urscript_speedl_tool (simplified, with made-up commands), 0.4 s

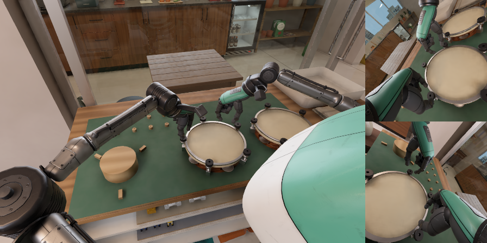R 162 463 569, 2 100 -1, -94 2 33, 19, tips 15 23 124, 15 70 125, 6 44 74, -10 40 66, -21 39 60. L 5 459 497, 0 100 -2, -45 -2 -89, 18, tips 15 -24 124, 15 -70 125, 6 -43 74, -10 -40 66, -21 -39 60. Base. Camera 569, -1 64 77, 100 1 0

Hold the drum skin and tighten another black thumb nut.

right: speedl(in_tool([0.014, 0.041, 0.010, 0.00, 0.01, -0.70]), a=5)
right: rq_move(206)
right: set_thumb([0.000, 0.000, 0.000])
right: set_index([0.000, 0.000, 0.000])
right: set_middle([0.000, 0.000, 0.000])
right: set_ring([0.000, 0.000, 0.000])
right: set_little([0.000, 0.000, 0.000])
left: speedl(in_tool([-0.016, 0.000, 0.021, 0.00, -0.01, -0.99]), a=5)
left: rq_move(206)
left: set_thumb([0.000, 0.000, 0.000])
left: set_index([0.000, 0.000, 0.000])
left: set_middle([0.000, 0.000, 0.000])
left: set_ring([0.000, 0.000, 0.000])
left: set_little([0.000, 0.000, 0.000])
set_base([0.000, 0.000, 0.000])
